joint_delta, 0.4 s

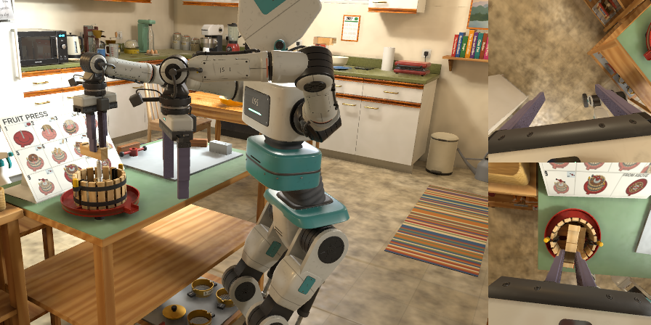R joints 101 3 -84 31 -90 102 85, 624 -123 206, 0 -1 -100, -84 -55 0, 25. L joints -38 136 38 83 125 -86 21, 493 355 244, 0 0 -100, 0 -100 0, 128. Torso joints 318. Base. Camera 739 1369 630, -36 -88 -30, -93 37 4

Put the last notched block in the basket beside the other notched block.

R475370503270464459355476 L500501501499501499500500 B500500500
